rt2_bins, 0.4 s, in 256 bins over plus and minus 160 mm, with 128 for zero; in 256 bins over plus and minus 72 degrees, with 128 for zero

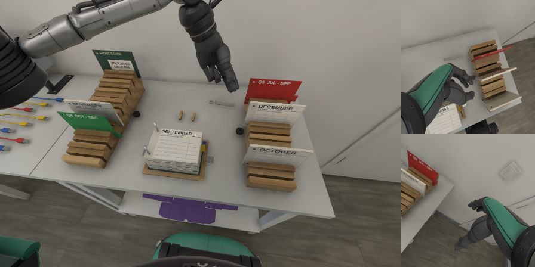R 404 -404 258, 1 1 -100, 100 0 1, 96, tips 15 -12 123, 21 106 124, 4 106 125, -13 107 122, -28 104 102. L 504 -18 194, -55 -50 -67, -78 3 62, 14, tips 15 -32 125, 24 -61 126, 6 -62 126, -10 -41 66, -22 -39 59. Base. Head 8 45. Camera 143 11 464, 59 10 -80, 14 -99 -2

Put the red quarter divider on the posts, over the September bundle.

0 128 128 128 128 128 128 0 128 128 128 128 128 128 128 128 128 128 128 128 128 128 128 161 79 143 130 100 131 217 128 128 128 128 128 128 128 128 128 128 128 128 128 128 128 128 128 128 128 128
